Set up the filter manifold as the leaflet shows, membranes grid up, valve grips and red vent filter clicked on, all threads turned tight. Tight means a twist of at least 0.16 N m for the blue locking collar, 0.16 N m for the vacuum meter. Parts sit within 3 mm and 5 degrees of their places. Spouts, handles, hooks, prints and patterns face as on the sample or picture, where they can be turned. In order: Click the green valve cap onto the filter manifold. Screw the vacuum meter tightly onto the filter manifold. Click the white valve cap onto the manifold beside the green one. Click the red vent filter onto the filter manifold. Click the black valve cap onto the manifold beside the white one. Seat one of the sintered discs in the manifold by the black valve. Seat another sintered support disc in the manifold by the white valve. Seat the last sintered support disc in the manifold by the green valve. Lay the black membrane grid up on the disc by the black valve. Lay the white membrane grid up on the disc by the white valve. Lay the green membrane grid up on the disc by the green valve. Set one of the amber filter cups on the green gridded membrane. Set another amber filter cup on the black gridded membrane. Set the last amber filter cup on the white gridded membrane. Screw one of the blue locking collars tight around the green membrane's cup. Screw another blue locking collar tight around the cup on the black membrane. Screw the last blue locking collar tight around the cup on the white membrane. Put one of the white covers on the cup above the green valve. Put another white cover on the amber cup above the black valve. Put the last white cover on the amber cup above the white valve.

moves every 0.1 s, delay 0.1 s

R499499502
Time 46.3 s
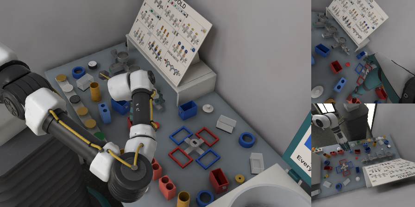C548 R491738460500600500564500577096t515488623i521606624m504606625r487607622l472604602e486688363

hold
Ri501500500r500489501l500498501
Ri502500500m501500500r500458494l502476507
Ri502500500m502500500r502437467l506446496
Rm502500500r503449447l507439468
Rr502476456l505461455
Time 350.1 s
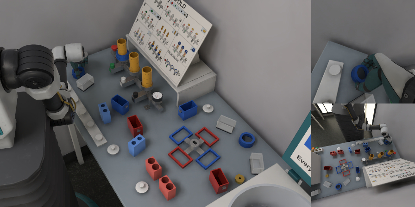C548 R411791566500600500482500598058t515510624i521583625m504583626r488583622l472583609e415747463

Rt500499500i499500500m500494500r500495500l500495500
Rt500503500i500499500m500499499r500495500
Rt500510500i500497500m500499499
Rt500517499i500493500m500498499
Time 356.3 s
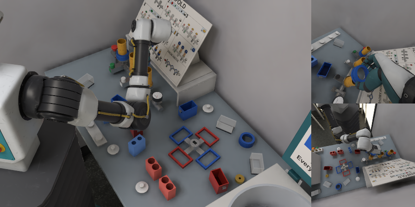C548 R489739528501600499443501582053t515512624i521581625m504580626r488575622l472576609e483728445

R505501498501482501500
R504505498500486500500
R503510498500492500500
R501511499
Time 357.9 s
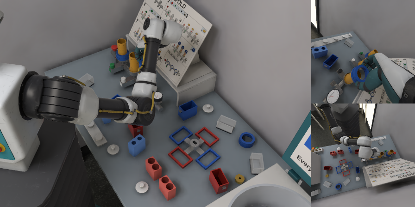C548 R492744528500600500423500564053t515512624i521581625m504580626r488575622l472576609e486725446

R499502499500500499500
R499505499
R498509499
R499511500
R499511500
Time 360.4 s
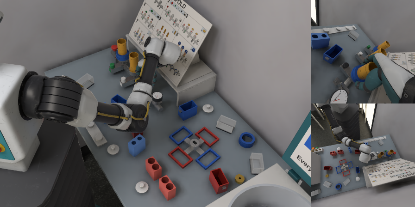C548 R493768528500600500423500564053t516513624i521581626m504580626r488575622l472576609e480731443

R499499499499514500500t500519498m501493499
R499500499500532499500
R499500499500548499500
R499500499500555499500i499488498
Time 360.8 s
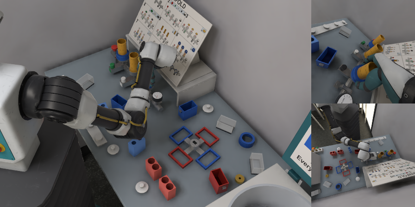C548 R493769528501600500446501584052t515513624i521581626m504580626r488575622l472576609e479734439

R499500499500557499500
R499500499501556499500
R499500499501557499500
R499500499500558499500
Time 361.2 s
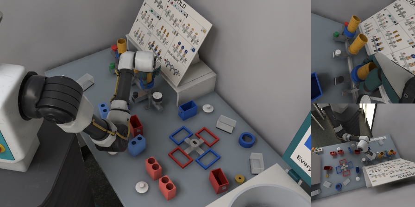C548 R493769528500600500523500597052t515513624i521581625m504580626r488575622l472576609e465743432

R499500499499558500500
R499499499500558499500
R499499498500558499500
R499499498500559499500
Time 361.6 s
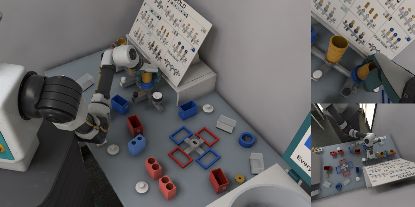C548 R493769528500600500587500549052t515513624i521581625m504580626r488575622l472576609e447743441

R499499499500559499500
R499499499499557499500
R499499499500558500500
R499499499500554500500
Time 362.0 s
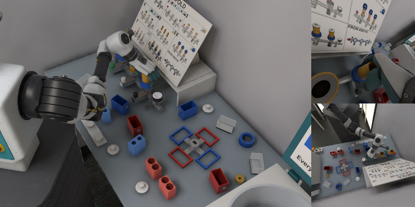C548 R493769528500600500595500468052t516513624i521581625m504580626r488575622l472576609e444733458

R498499499500550499500
R498498498500540499500
R498498498500522500500
R498498498500507500500
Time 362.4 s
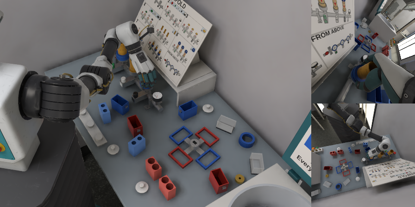C548 R493769528501600500556500417052t515513624i521581625m504580626r488575622l472576609e449716473

hold
hold
R498498499500497500500t500511499i500493500m500496500
R498498499500491500500t500502500i500499500m500499500
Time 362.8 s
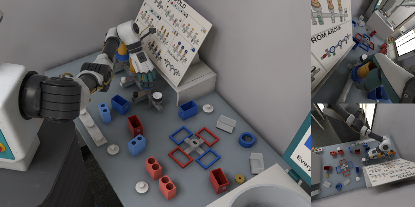C548 R493769528501600500554500416053t516513624i521581625m504580626r488575622l472576609e450714474

R498499499500475500500t499498500i500502500m500502500r500502500l500502500
R499499499500460500500t499496500i500503500m500504500r500504500l500504500
R499499499500449500500t499494500i500505500m500505500r500510500l500510500
R499498499500444500500t499496500r500510500l500510500
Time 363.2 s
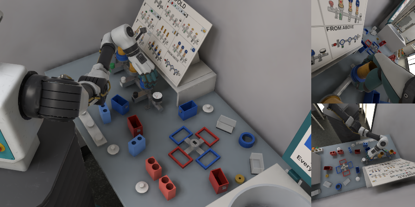C548 R493769528500600500584500445059t516510625i521584625m504583626r488577622l472579609e446723468

R499498499500444499500t499498500i500501500m500502499
R500498499500444499500
R500499499500443499500t500501500
R499499499500443500500t500501500
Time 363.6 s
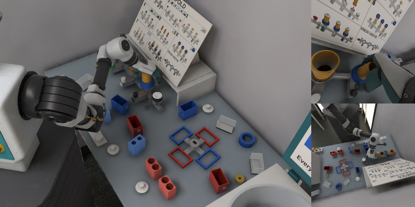C548 R493769528500600500597500523064t515507625i521586625m504586625r488586622l472588609e443738450

R499498499500443500500
R499498499500443500500
R499498499500444500500
R499499500500445501500
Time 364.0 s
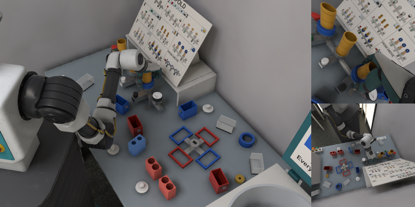C548 R493769527501600499550500587063t515508625i521586625m504586625r488586622l472588609e452745436

R499498500500444501500
R499499499499444501500
R499498499499444501500
R499498500499444502500
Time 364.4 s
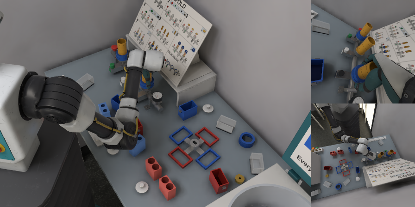C548 R493769527502600499472501596063t515508625i521586625m504586625r488586622l472588609e472740433

R500497500499443502500
R500497500500444501500
R500497500500448501500
R498498499499455501500
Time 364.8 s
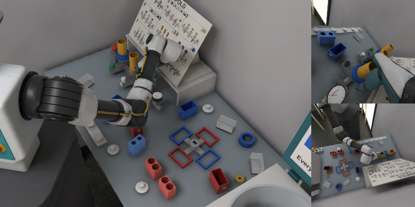C548 R493769528501600500411501546063t515508625i521586625m504586625r488586622l472588609e480729447

R498497499499459500500
R499497498500465500500
R499497498500473500500
R498497498500484500500
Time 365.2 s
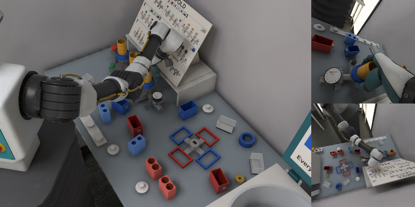C548 R493769528500600500400500493063t515508625i521586625m504586625r488586622l472588609e476714465

R498497499500493500500
hold
hold
Rt500501500i500499500m500499500r500499500l501499500
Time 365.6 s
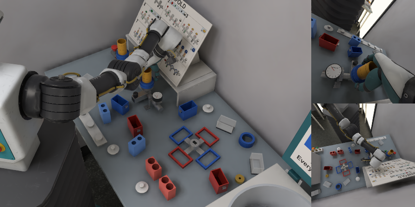C548 R493769528500600500402500483063t515508625i521586625m504586625r488586622l472588609e475708471

R499498498500501500500t500505500i500495500m500495500r500495500l501495500
R498498498500503500500
R499498498500506500500t500504500i500495500m500495500r500495500l500496500
R499498498500512499500t500499500i500495500m500495500r500495500l500496500
R499498499500522499500i499500500m500495500r500495500l500496500
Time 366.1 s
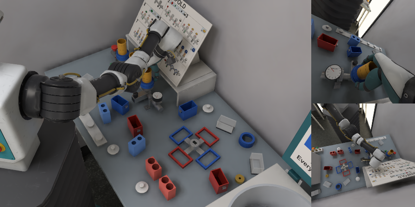C548 R493769528500600500401500487056t515511625i521582625m504581625r488581622l473583609e475710469

R499498498500531500500t501504500i499498500m500499500l500496500
R500498498501537500500t501513499i499495500
R500499498501545500500t501520498i500490499m500496499
R499499499500551500500m500494499
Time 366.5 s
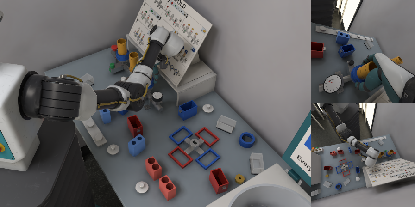C548 R493769528501600500404501526055t514512624i521581626m504581625r488577622l473578609e479723456

R498498499500556500500t502518497i500487498m500491498r500498500l500498500
R498498499501558499500
R498499499501558499500
R498498499501558500500
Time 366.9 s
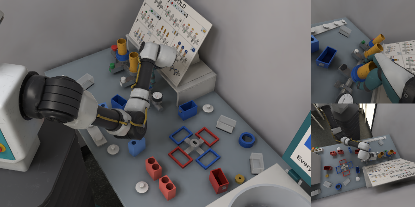C548 R493769528501600499449501586053t514513624i521581625m504581625r488575622l473577609e478736437

R499498500501558500500
R499498500500557499500
R499498499500557499500
R499498499500558498500
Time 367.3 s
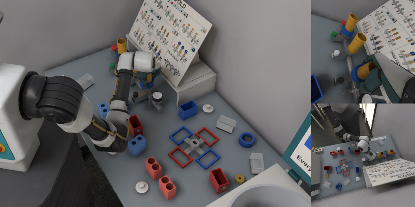C548 R493769528499600500528500596053t514513624i521581625m504580625r488575622l473576609e461744433

R499498499500559498500
R499497499499558499500
R499497500499558499500
R499497500499559499500
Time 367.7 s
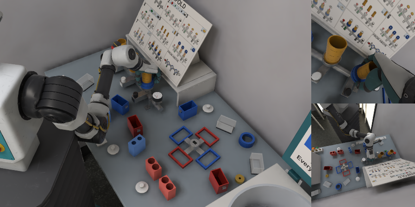C548 R493769528499600500590501545052t515513624i522581625m504580625r488575622l473576609e445742443

R498497500500558499500
R498497500500558499500
R499497499500555499500
R499497499500551499500
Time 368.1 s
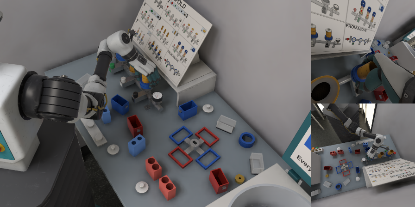C548 R493769528500600500593500463052t515513624i521581625m504580625r488575622l473576609e444730461

R499496499500543499500
R499496499500527500500
R499496499500512500500
hold
